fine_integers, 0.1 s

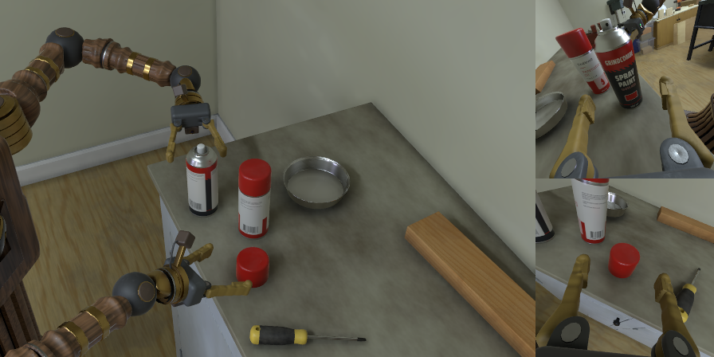R 562 151 72, 45 79 -42, 87 -49 0, 100. L 390 412 93, 49 -84 -22, -86 -51 0, 100. Camera 864 -581 1071, -21 69 -69, 94 33 4
56206,15084,7238,-19587,-11438,-12551,10000,39038,41178,9300,17887,-10248,14324,10000

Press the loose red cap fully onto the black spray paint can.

56374,15599,6730,-19582,-11451,-12536,10000,39365,40610,9240,17884,-10249,14325,10000
